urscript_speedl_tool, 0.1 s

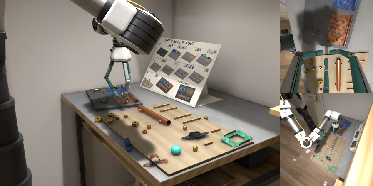R -77 335 1068, 0 100 1, 100 0 -4, 27, tips 0 -20 200, 17 10 199, -17 10 199. Base. Camera 406, 0 29 96, 100 1 0

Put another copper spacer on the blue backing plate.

speedl(in_tool([-0.226, 0.069, 0.030, -0.01, 0.01, 0.26]), a=5)
rq_move(216)
set_thumb([0.000, 0.000, 0.000])
set_index([0.000, 0.000, 0.000])
set_middle([0.000, 0.000, 0.000])
set_base([0.000, 0.000, 0.00])
